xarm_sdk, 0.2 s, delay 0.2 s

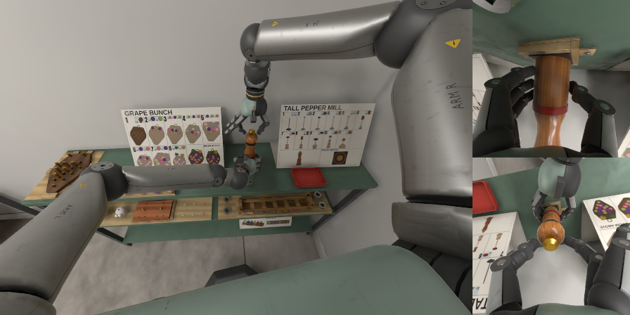R 602 -173 227, 0 -1 -100, 21 98 -1, 41, tips 0 -30 145, 23 101 131, 0 29 146, -23 98 133. L 596 -172 60, 75 -40 -52, 47 88 0, 51, tips 0 35 145, 23 -32 146, 0 -34 146, -23 -31 146. Base. Camera 131 -16 636, 64 -13 -76, -19 -98 0
right.set_servo_cartesian([601.7, -172.8, 227.0, -179.7, -0.1, 167.7])
right.set_gripper_position(275)
right.move_thumb(0.0, -29.7, 144.7)
right.move_index(23.0, 100.9, 130.8)
right.move_middle(0.0, 28.8, 146.4)
right.move_ring(-23.0, 97.6, 133.5)
left.set_servo_cartesian([596.2, -171.5, 59.5, -179.9, 58.5, 152.0])
left.set_gripper_position(346)
left.move_thumb(0.0, 35.4, 144.6)
left.move_index(23.0, -31.7, 146.3)
left.move_middle(0.0, -33.7, 145.6)
left.move_ring(-23.0, -30.6, 146.4)
base.move(0.0, 0.0, 0.0)

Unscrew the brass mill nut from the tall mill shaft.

right.set_servo_cartesian([602.2, -172.4, 227.2, -179.6, 0.3, 116.1])
right.set_gripper_position(215)
right.move_thumb(0.0, -25.7, 144.7)
right.move_index(23.0, 102.8, 128.9)
right.move_middle(0.0, 23.8, 146.4)
right.move_ring(-23.0, 102.5, 128.8)
left.set_servo_cartesian([595.6, -170.6, 53.1, -180.1, 58.3, 151.6])
left.set_gripper_position(245)
left.move_thumb(0.0, 2.6, 133.7)
left.move_index(23.0, -14.1, 142.5)
left.move_middle(0.0, -13.7, 140.1)
left.move_ring(-23.0, -13.8, 141.7)
